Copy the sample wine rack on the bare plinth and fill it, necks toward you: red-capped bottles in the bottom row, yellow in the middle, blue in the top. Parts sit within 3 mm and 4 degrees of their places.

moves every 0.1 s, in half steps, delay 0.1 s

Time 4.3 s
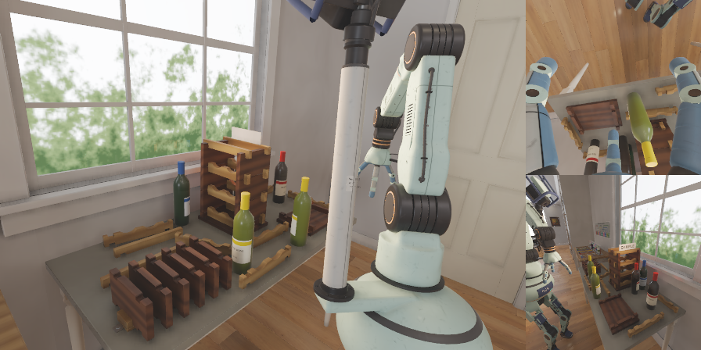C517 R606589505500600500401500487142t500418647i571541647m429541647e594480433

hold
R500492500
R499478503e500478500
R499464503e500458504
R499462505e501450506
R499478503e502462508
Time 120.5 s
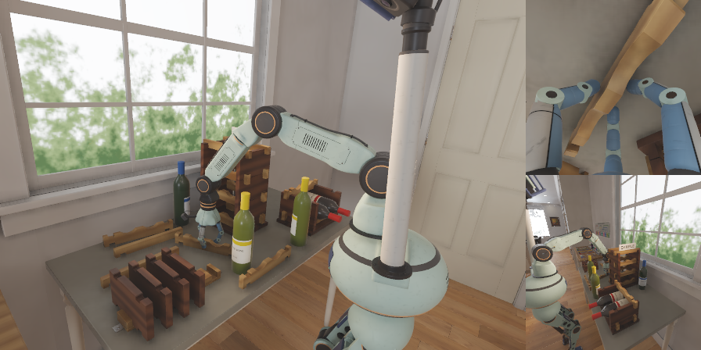C517 R454663515500600500531500595038t500473646i523513646m477513646e508535492

Rt500502499i496498499m504498499
Rt500506498i492495497m508496497
Rt500512496i487492494m513493494
Rt500517493i482489489m518489489
Ri486490491m513490491
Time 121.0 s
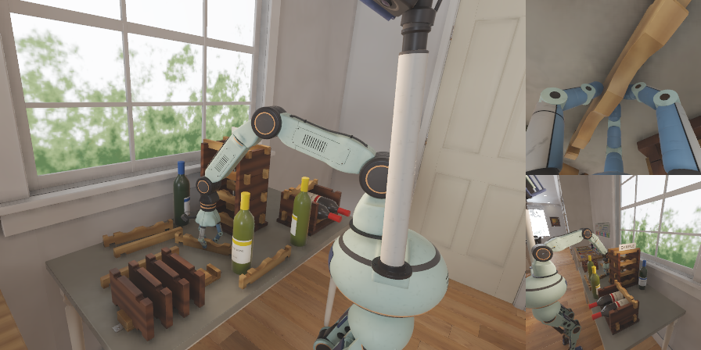C517 R454663515499600500532500595019t500478645i512509643m489509642e507535492

Rt500519491i490489493m509489494
Rt500518492i490490494m510490494
hold
Ri490490493
hold
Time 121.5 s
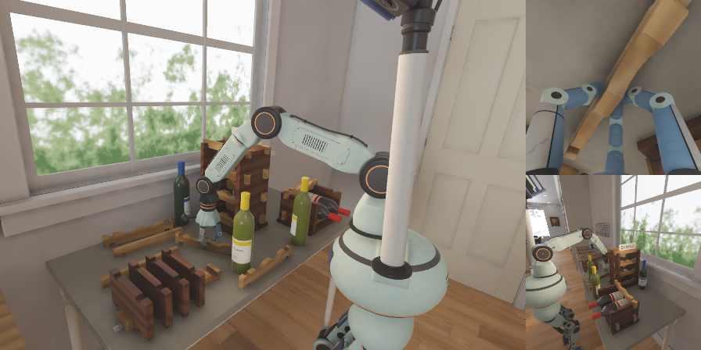C517 R454663515499600500532500595013t500478645i506509641m494509641e507535492

R503484501
R504458500500498500500
R515428498501490502500
R531404498504480502500
R547394497505474504500
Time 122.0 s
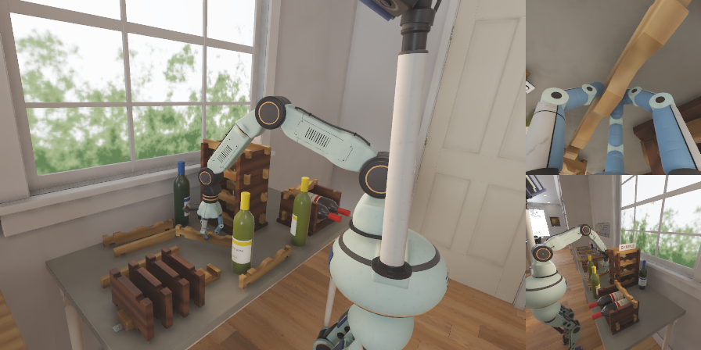C517 R457651515498600501526500596013t500478645i506509641m494509641e510527491

R556394496507468503500
R562398495507462503500
R570400495507458500500i490489492m509489492
R575404501507458500500
R580408505508456502500
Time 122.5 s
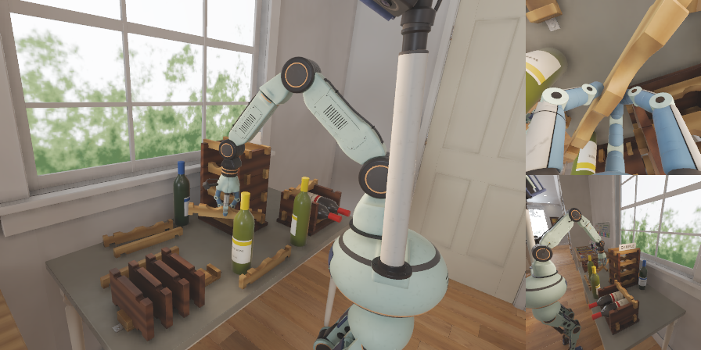C517 R473623514493600506493493599013t500478645i506509641m494509641e528499485

R584412512509456499500
R586418523508458498500
R588424533505462497500
R588428545502466496500
R589436554499468494500
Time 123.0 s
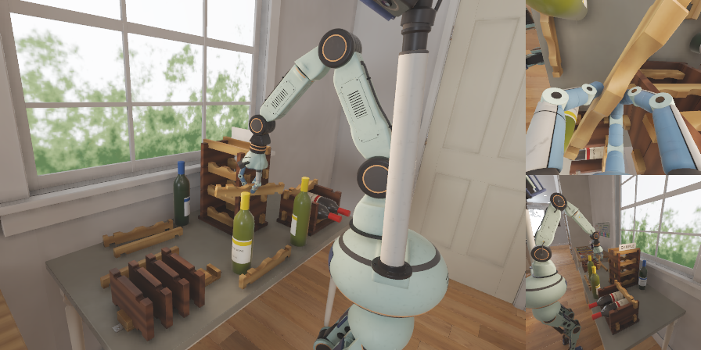C517 R497600520489599510456486589013t500478645i506509641m494509641e552479478

R587448562498470492500
R587462571495474491500
R588476580491478489500
R588490585488482488500
R588500587489482490500
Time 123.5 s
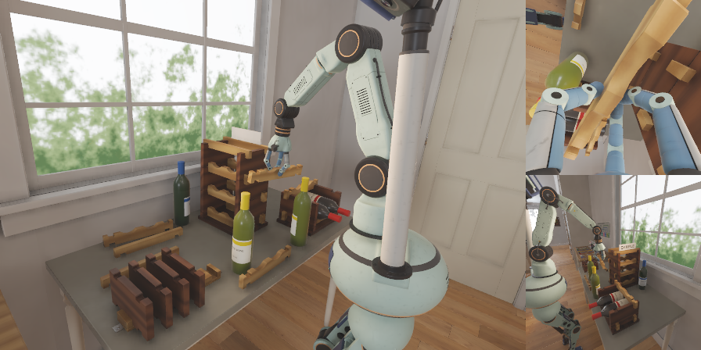C517 R521589539494600502434494575013t500478645i506509641m494509641e565475479

R587508586492486491500
R587520583492492491500
R587532578496500493500
R588542576499508494500
R587548571501512495500
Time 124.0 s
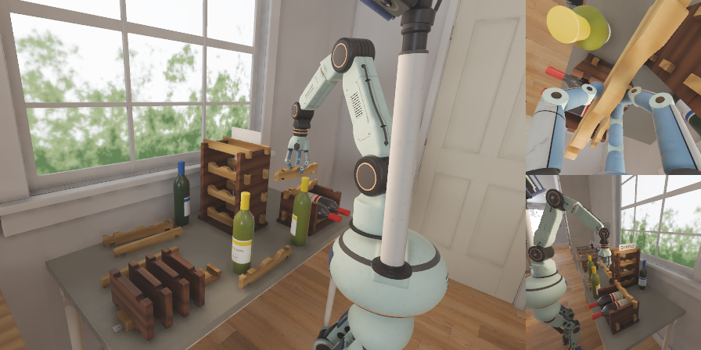C517 R545594561500600494429504571013t500478645i506509641m494509641e567481495

R586554569501514495500
R587556567502510496500
R589560563502506496500t500517493i491488492m510488492
R589562554502496496500
R583562545501480497500
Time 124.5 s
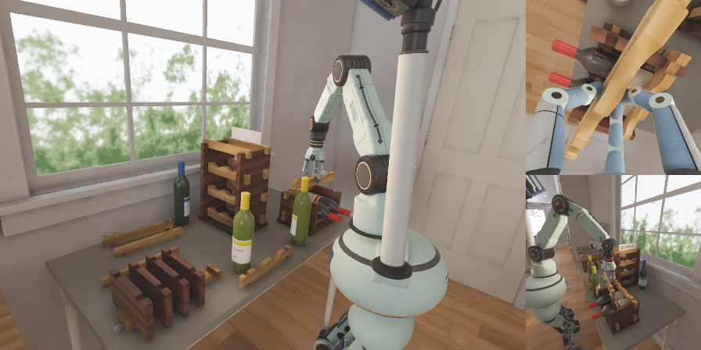C517 R569609579503600494435506576013t500478646i506508641m494508641e573491513

R566556532501476497500t500518491i491490492m509490492
R536544518502484499500
R514528508502492499500
R505512501
hold
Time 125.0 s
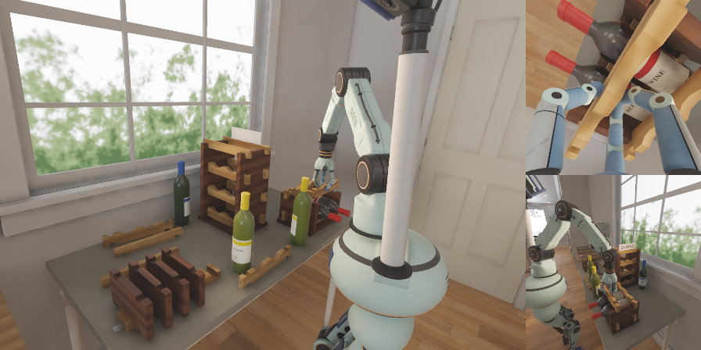C517 R581621585504600495425506566013t500478646i506508641m494508641e578500524

hold
hold
R500502500
R500506500501502502500
R499510498
R499510498
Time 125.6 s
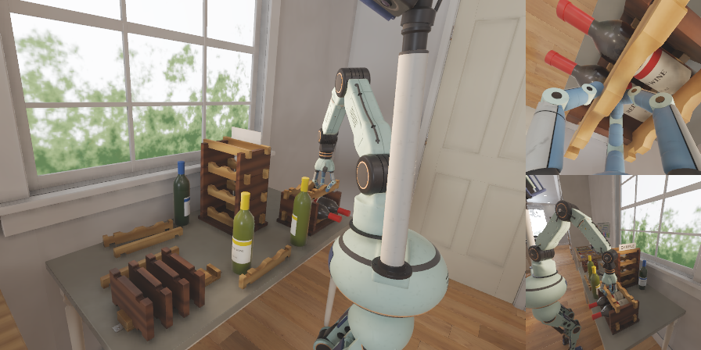C517 R581622585504600496426506567013t500478646i506508641m494508641e578500524

R500510500
R500510500
R500512500
R500512500
R500510500
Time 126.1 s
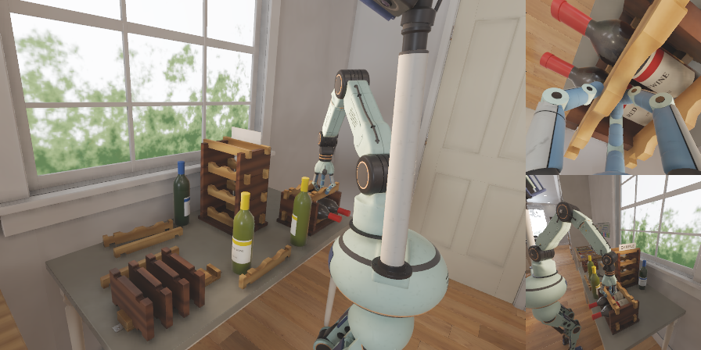C517 R581625585504600496426506567013t500478646i506508641m494508641e578502525

R500510500
R499510498
R499510498
R497510499
R498508501
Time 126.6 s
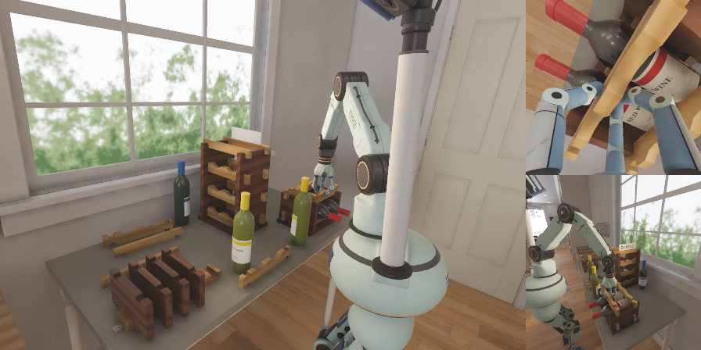C517 R581628584504600496426506567013t500478646i506508641m494508641e578503527

hold
R500502500501500502500
hold
hold
hold
